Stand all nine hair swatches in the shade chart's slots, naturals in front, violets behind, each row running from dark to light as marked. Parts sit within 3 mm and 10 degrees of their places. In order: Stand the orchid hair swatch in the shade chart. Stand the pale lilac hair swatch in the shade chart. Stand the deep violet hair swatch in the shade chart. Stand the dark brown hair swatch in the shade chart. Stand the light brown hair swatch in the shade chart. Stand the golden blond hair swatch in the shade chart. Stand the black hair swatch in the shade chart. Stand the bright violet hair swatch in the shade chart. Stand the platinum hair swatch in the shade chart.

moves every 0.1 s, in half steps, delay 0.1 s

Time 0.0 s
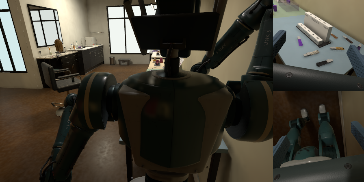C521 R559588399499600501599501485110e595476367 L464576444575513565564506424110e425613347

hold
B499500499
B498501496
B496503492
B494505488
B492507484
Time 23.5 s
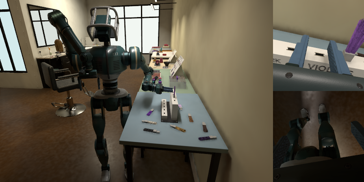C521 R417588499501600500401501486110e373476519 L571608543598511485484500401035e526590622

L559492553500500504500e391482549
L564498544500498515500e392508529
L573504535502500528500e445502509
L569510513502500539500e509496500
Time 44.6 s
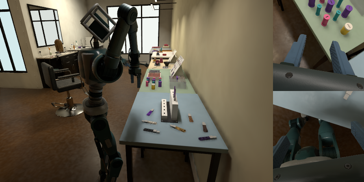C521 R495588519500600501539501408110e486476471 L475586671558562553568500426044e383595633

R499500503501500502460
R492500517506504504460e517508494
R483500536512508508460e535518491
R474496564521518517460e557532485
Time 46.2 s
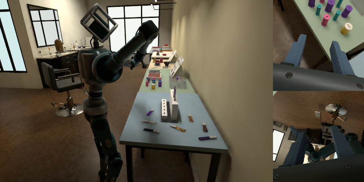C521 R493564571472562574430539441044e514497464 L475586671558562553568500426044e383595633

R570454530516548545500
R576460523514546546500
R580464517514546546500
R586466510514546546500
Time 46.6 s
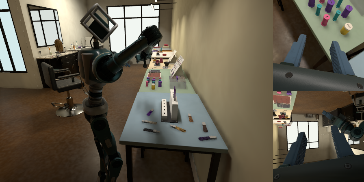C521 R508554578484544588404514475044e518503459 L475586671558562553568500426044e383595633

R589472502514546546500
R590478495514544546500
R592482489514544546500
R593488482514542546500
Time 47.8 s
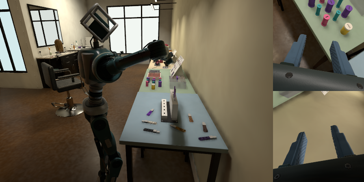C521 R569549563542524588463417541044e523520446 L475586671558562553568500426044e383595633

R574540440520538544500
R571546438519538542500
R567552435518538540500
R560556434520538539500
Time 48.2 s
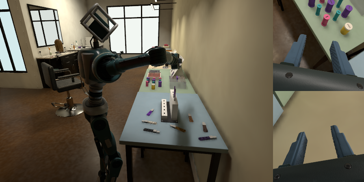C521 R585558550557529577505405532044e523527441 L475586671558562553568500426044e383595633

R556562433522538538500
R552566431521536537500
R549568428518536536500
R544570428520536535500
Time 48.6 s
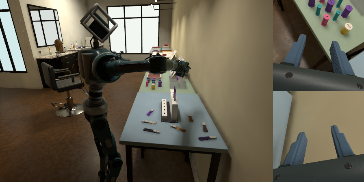C521 R598572534567537565540409511044e523537437 L475586671558562553568500426044e383595633

R541572425520538535500
R535576423519538533500
R531576423518538531500e496524491
R526576422518538531500e494518492
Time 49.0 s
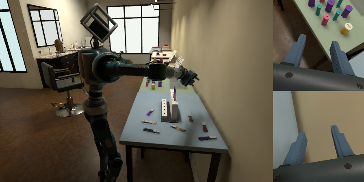C521 R607588517572547551562423483044e522544434 L475586671558562553568500426044e383595633

R521574420520538530500
R517578416518538531500
R514576415518538529500
R508576415518540529500
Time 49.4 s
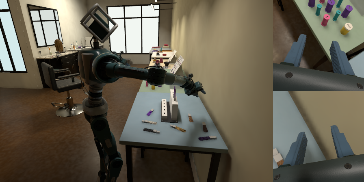C521 R612605499573558537568444453044e520549431 L475586671558562553568500426044e383595634

R503574413518540529500
R497570411517540528500
R492568409517542528500e491510491
R486566410517542528500e491508491
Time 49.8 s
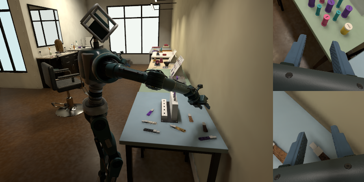C521 R613622479568569525559467427044e519553429 L475586671558562553568500426044e383595634

R481562410516542526500e491512489
R476558408514542527500e491510489
R474550413514542527500
R475538426512536521500
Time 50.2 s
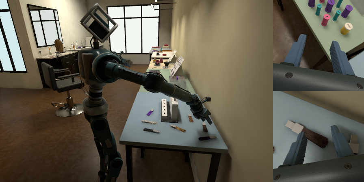C521 R609636459559580513536488408044e517555427 L475586671558562553568500426044e383595633

R477528440509528516500
R484516459505518511500
R489510476503510507500
R495504489
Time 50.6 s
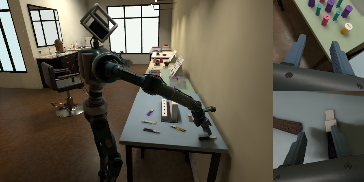C521 R604642445551586507516499401044e514557425 L475586671558562553568500426044e383595633

hold
hold
R504504494500502500500
R509510487500506500500
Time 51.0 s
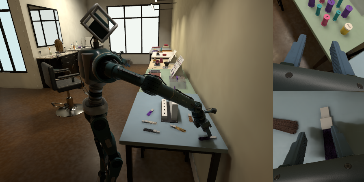C521 R604643444550587507514500401044e514557424 L475586671558562553568500426044e383595633

R515516485498506501500
R518520486498506501500
R513516490
R505510498500500500466
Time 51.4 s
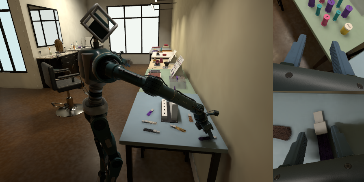C521 R606646440549587504509500400044e516560427 L475586671558562553568500426044e383595633

R504504498
R503504501
hold
hold
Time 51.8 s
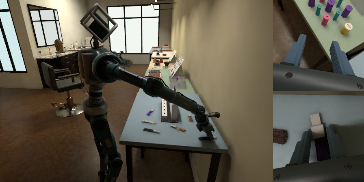C521 R607648440549587504509500400025e517561429 L475586671558562553568500426044e383595633

hold
hold
hold
R498484501499494498500
R497466503497486497500
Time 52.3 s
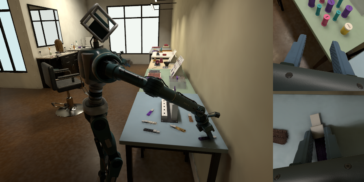C521 R607647440550587505510499401021e517561429 L475586671558562553568500426044e383595633

R496452511493466494500
R493444519489444490500
R489440520486434484500
R487438525485432481500
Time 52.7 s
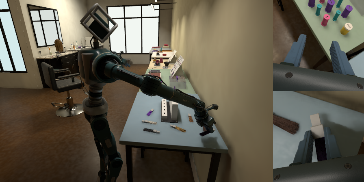C521 R606636443552584514540491409021e513557423 L475586671558562553568500426044e383595633

R485440531484432479500
R484444533482434475500
R484446533481436471500e474482477
R483446536478436470500
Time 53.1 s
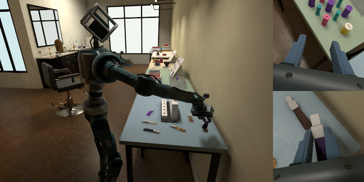C521 R603623450555578530575469442021e506554416 L475586671558562553568500426044e383595633

R480446539477438469500
R480448539475442465500
R482448543474444461500
R482448548471448460500
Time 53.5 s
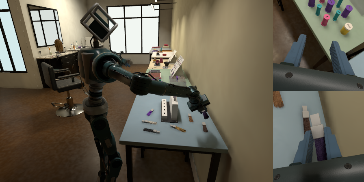C521 R599611458557571541580442488021e501551411 L475586671558562553568500426044e382595633

R483452549469452459500
R484454551466456458500
R483456556462460455500
R484460558459466457500
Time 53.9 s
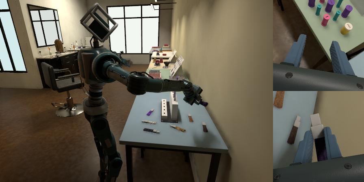C521 R595600470563563545555423532021e498550409 L475586671558562553568500426044e382595633

R487464559455472459500
R488468560453478460500
R487472565448484462500
R488476567444490464500e549504535
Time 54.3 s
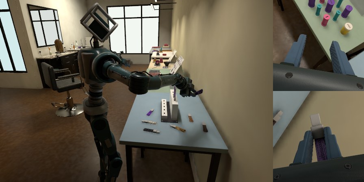C521 R592593483573557537521429567021e499550410 L475586671558562553568500426044e382595633

R487478569441498467500
R486478572440502470500
R483486575439506477500
R480492577440510483500
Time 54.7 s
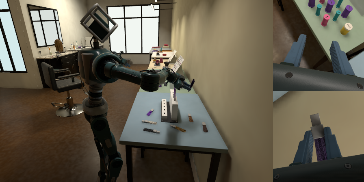C521 R588588500585551514507463593021e512551421 L475586671558562553568500426044e383595634

R474496584447514489500
R471502592456514494500
R463510602472508497500e547502639
R457518609
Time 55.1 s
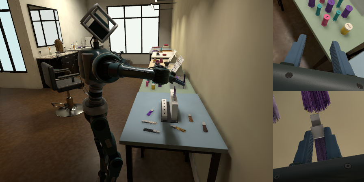C521 R582588520588545488514499599021e529552449 L475586671558562553568500426044e383595634

R455528606
R459538599500500500500
R468546580
R480548557
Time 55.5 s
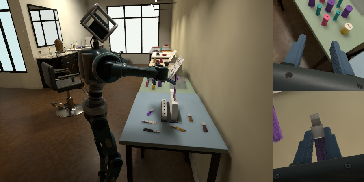C521 R573595543588545486515501599021e533557475 L475586671558562553568500426044e383595634

R492540532
R499528512
R501514502
R500506500
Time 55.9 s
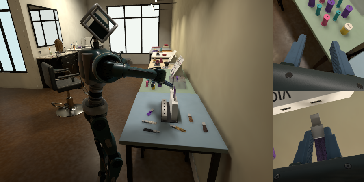C521 R571603549588545486515501599021e531562484 L475586671558562553568500426044e383595634

hold
hold
R503504503
R504508505501502497500
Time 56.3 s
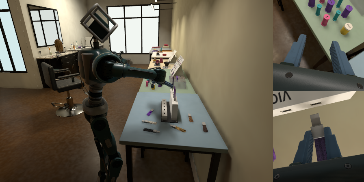C521 R571604549588545486515500599021e531562484 L475586671558562553568500426044e383595633

R504510505
R504510505
R503510503500502500500
R501512502
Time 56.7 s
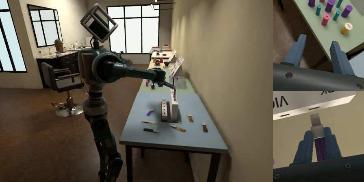C521 R573606550589544486516500599021e531564486 L475586671558562553568500426044e383595633

R503514503
R507516501
R506516499
R502514499
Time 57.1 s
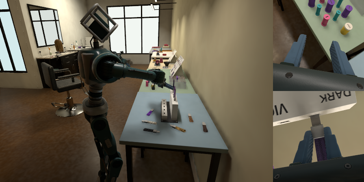C521 R573609550589544485517500599021e530565487 L475586671558562553568500426044e383595633

hold
R503506501
hold
hold
